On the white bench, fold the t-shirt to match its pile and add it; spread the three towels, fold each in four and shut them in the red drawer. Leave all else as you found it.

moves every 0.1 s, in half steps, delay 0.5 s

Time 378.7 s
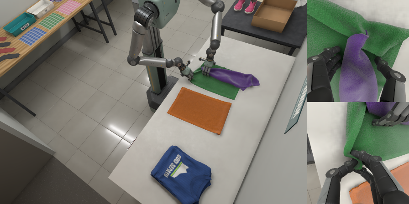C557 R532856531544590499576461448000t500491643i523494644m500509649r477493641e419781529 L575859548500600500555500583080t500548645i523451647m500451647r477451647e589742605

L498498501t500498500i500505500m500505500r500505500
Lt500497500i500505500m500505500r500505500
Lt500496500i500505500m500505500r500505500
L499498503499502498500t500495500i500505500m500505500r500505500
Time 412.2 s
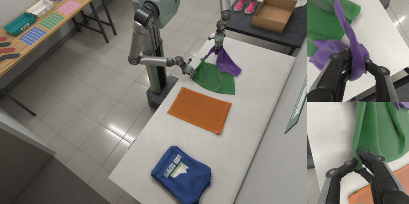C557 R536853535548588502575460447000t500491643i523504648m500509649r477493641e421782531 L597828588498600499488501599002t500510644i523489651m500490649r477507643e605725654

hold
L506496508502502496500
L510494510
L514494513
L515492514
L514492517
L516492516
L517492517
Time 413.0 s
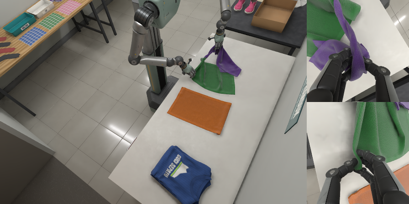C557 R536853535548588502575460447000t500491643i523504648m500509649r477493641e421782531 L598828588499600499489501599002t500510644i523489651m500490649r477507643e605724654

L517490517
L518490519
L521492520
L521492520
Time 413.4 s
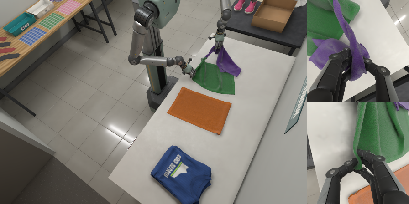C557 R537853535549587502575460447001t500491643i523505648m500509649r477493641e421782531 L599828589499600499489501599003t500510644i523488651m500490649r477507643e605724656

L521490520
L522488521
L523490523
L523490523
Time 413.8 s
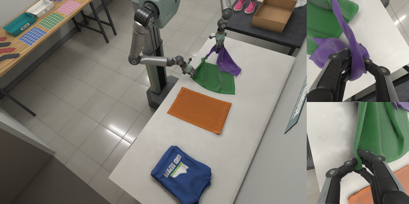C557 R537853536549587502575459447001t500491643i523506648m500509649r477493641e421782532 L601827591499600498489501599003t500510644i523486651m500490649r477507643e605723657

L524490525m500521491
L524488525
L525488526i500530487
L527488525505500497500
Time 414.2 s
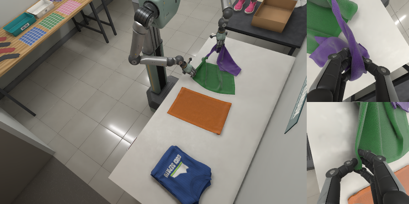C557 R538852536549587503575459447001t500491643i523507649m500509649r477493641e421782532 L602826592499600498489502599003t500510643i523484652m500489649r477507643e605723659

L527488525
L527488525m500523490
L528488527
L529488528r500505498
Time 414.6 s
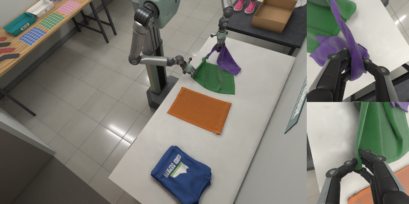C557 R538852537550587503574459447001t500491643i523508649m500510649r477493641e421782532 L603826593498600498489502599003t500508643i523482653m500488650r477507643e604722660

L529488528
L531486527t500483490
L532486529
L533486531
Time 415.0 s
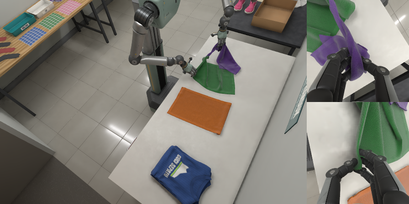C557 R539852537550586503574459447001t500491643i523509650m500510649r477493641e422782532 L605825594498600498490502599003t500507643i523480653m500487650r477507643e604721661

L533486531m500525489
R497500499500500500500i500476489 L494500499503500498500
hold
L502496503
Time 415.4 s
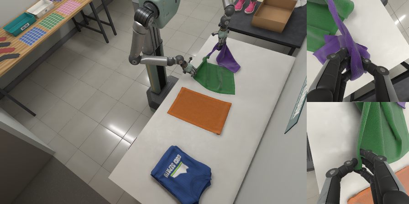C557 R539851537551586504574459447001t500491643i523510650m500510649r477493641e422782532 L606824596498600498490502599002t500507643i523478653m500486651r477508643e604721663

hold
hold
hold
hold
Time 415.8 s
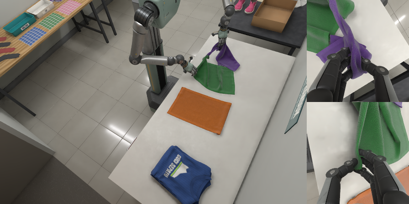C557 R540851539552585504574458447001t500491643i523505648m500510649r477493641e422782533 L605825594498600498490501599000t500506642i523485652m500488650r477507643e604722661

hold
hold
hold
hold
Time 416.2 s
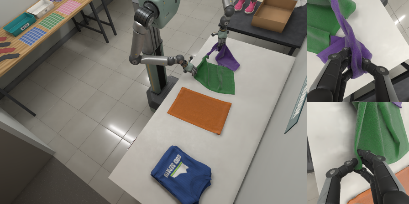C557 R540851539552585504574458447001t500491643i523505648m500510649r477493641e422782533 L605825594498600498489501599000t500506642i523485652m500488650r477507643e604722661

hold
hold
hold
hold
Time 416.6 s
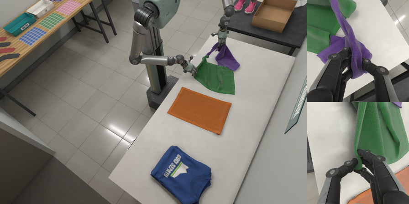C557 R540851539552585504574458447001t500491643i523505648m500510649r477493641e422782533 L605825594498600498489501599000t500506642i523485652m500488650r477507643e604722661

hold
L512494514504500495500
L518492519
L522490521
